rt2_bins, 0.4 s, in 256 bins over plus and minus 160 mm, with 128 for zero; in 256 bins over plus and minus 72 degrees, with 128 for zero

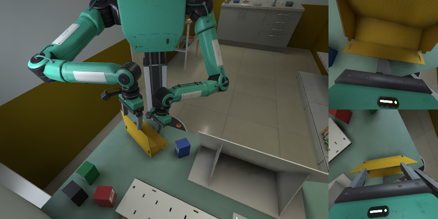R 546 -116 182, 6 -9 -99, -81 -59 0, 100. L 487 -14 23, 15 -21 -97, -81 -58 0, 0. Base. Camera 1039 -9 672, -74 5 -67, 7 100 -1

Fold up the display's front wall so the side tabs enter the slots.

0 125 132 128 128 128 128 22 137 115 138 123 124 128 255 128 128 128
